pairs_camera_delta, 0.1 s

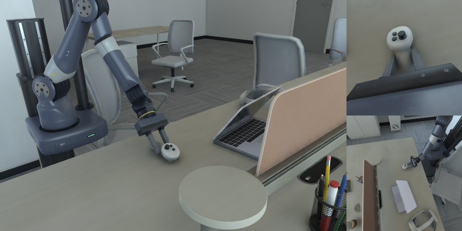R -37 117 984, 44 88 -20, -79 26 -56, 37. Camera 1268, -4 -92 -39

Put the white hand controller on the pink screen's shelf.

position x=+0 y=-10 z=-5 rotation rx=+0.0 ry=+0.0 rz=+0.0 grip=-37
